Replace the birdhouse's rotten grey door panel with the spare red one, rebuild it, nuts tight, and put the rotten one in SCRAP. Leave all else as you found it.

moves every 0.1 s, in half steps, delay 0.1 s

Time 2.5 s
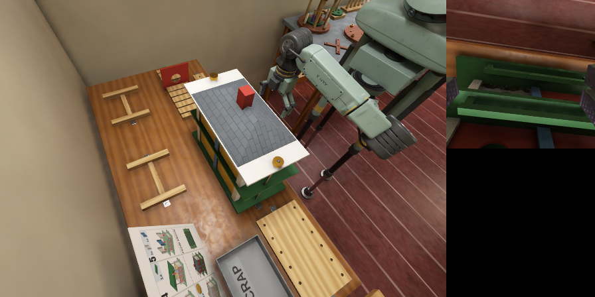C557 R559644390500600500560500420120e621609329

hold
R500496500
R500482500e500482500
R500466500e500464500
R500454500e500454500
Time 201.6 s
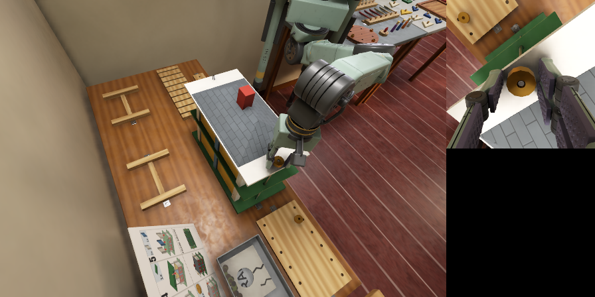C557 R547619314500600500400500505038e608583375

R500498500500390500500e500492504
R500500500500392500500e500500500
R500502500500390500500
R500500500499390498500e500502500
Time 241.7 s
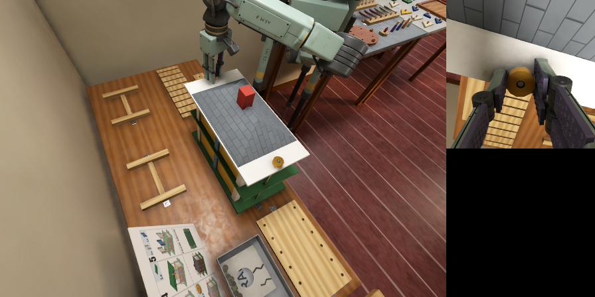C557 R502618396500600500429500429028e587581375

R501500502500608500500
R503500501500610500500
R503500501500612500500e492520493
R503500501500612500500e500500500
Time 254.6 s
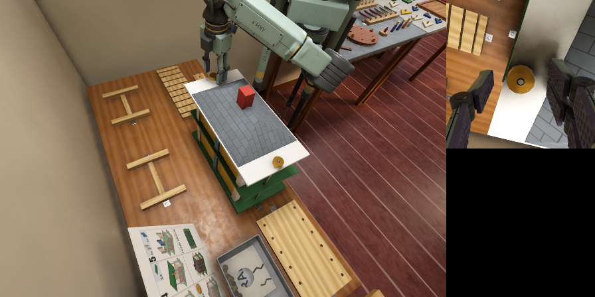C557 R502615396500600501573500432060e581588371

R526458508
R545474512500500500540
R566488520500500500540
R582498526500500500540
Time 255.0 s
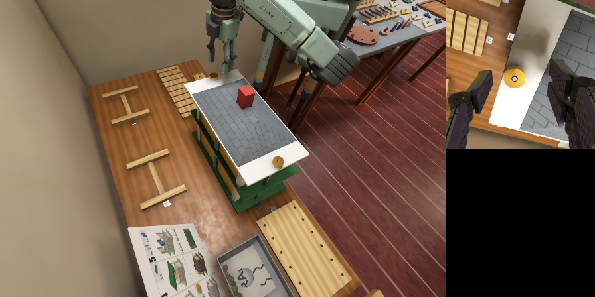C557 R507607398500600501573501432060e585586372

R593502530500500500540
R598504532499500498540e596486514
R597504531501500497540e602482522
R595502531e587498518
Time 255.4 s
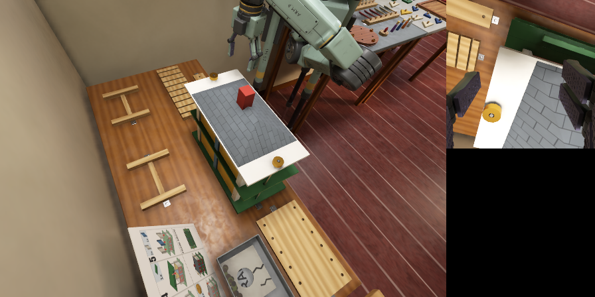C557 R527607404499600499573500432089e602586372

R580502525
R564502519
R542502514
R523500507
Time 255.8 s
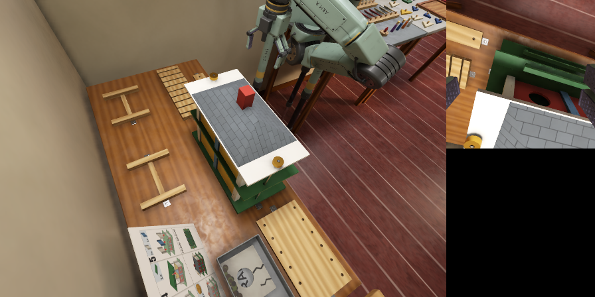C557 R546608410499600500573500432120e619588375

R510500502
hold
hold
hold
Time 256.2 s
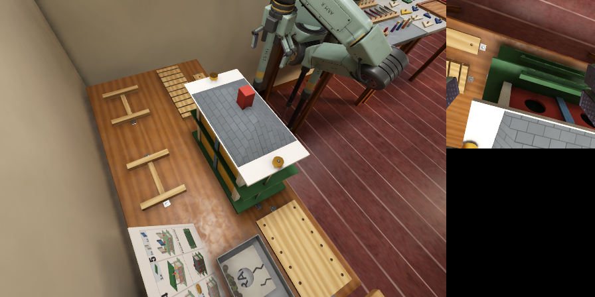C557 R548608411500600500573500432120e620588375

hold
hold
hold
hold
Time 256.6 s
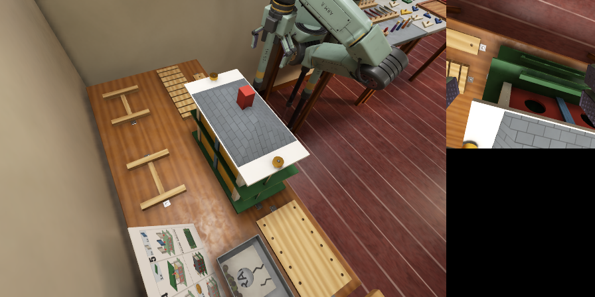C557 R548608411500600500573500432120e620588375

hold
hold
hold
hold
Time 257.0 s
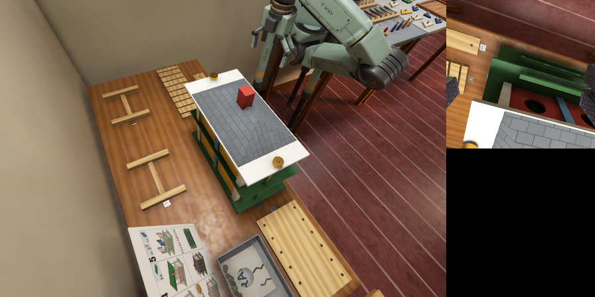C557 R548608411500600500573500432120e620588375

done
